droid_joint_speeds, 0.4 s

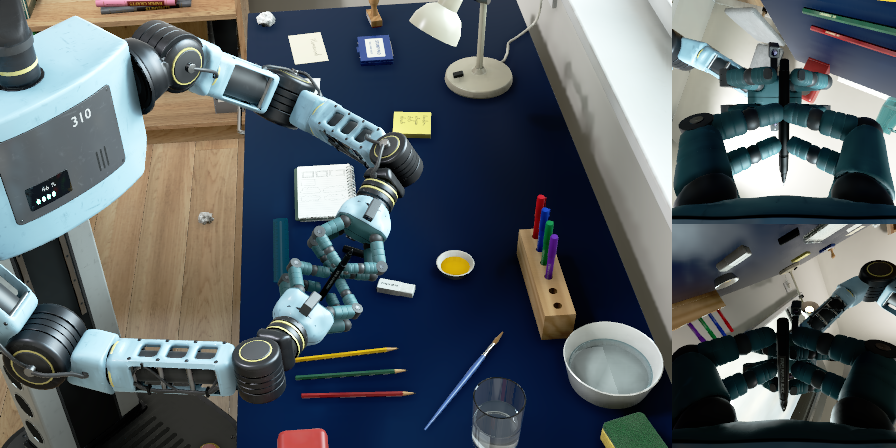R joints 33 -12 -30 62 88 -74 -148, 436 207 126, -26 96 -12, -89 -19 42, 12, tips 19 -14 109, 19 14 109, -19 14 109, -19 -14 109. L joints 2 50 -2 106 -64 69 47, 451 195 149, 21 -92 -34, 83 35 -43, 0, tips 19 6 108, 19 -7 108, -19 -10 110, -19 10 109. Torso joints 614. Camera 1162 -536 1150, -52 54 -66, 74 67 -4

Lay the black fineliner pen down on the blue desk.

[0.00, 0.00, 0.00, -0.01, 0.00, 0.00, -0.01, 1.00, 0.000, 0.005, -0.003, 0.000, -0.005, -0.004, 0.000, -0.005, -0.004, 0.000, 0.005, -0.004, 0.00, 0.00, 0.00, 0.00, 0.00, 0.00, 0.00, 1.00, 0.000, 0.000, 0.000, 0.000, 0.000, 0.000, 0.000, 0.000, 0.000, 0.000, 0.000, 0.000, 0.000]
